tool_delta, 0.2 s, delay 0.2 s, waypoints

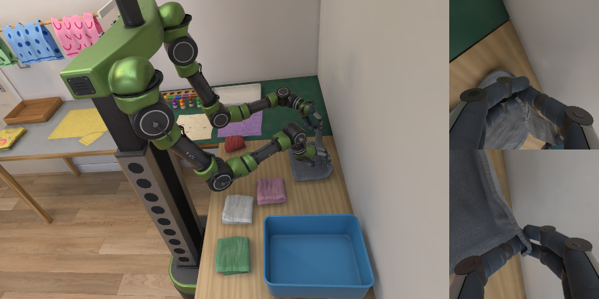R 280 971 926, 80 60 3, 60 -79 -9, 0, tips 0 -6 143, 12 7 145, -12 6 145. L 302 970 1152, 49 76 -42, 58 -65 -50, 0, tips 0 5 142, 12 -3 144, -12 -8 146. Base. Camera 1062, -11 66 74, 99 17 0

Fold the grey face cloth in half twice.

R495470482510499498500t500509496i500492497m500493497 L467461486500500500500t500492496i500505498m500510496 B500500500
